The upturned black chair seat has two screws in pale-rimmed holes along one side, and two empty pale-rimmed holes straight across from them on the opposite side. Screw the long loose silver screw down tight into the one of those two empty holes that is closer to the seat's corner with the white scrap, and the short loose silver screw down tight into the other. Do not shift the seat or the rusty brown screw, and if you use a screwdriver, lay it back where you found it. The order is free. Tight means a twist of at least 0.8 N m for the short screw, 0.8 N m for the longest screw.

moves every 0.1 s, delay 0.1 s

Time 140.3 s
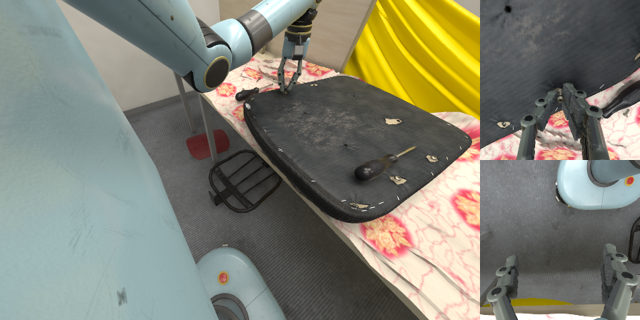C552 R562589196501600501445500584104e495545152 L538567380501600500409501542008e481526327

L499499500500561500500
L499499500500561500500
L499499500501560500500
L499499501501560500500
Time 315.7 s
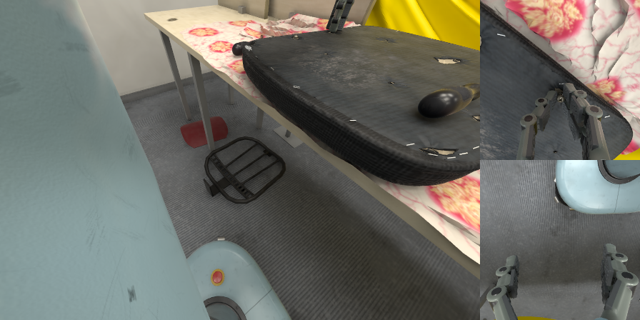C552 R560587195501600501446500584104e493541151 L567529392500600500570500572009e514490336

L500499500500560500500
L500499500500560500500
L501499500501561500500
L500499500501557500500
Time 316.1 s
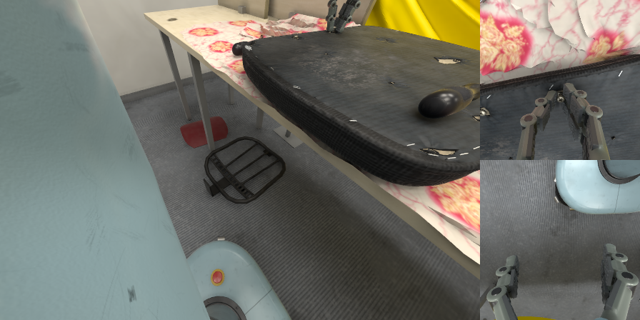C552 R560587195501600501446500584104e493541151 L567529392500600500600500491009e513490336

L500499500500536500500
L500499500500514500500
hold
hold
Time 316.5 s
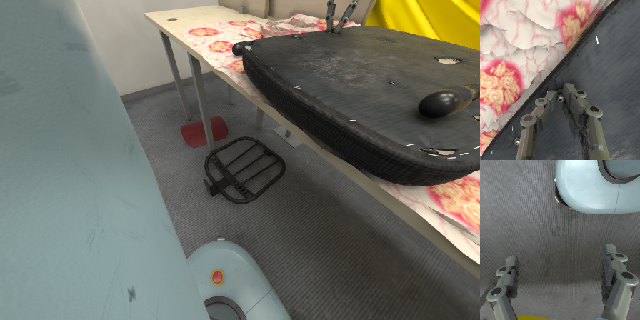C552 R560587195501600501446500584104e493541151 L567529392500600500586500449009e513490336

L500499500500475500508
L500499500500450500500
L500499500500440500500
L500500499500439499500
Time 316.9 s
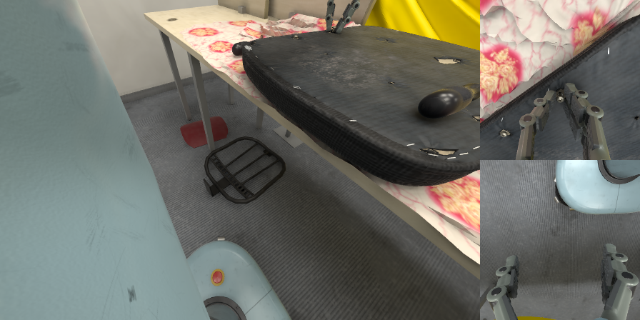C552 R560587195501600501445500584104e493541151 L567529392500600501600500493017e514489336

L500500499500439499500
L500500500499440500500
L500499500499440500500
L500499500500439500500
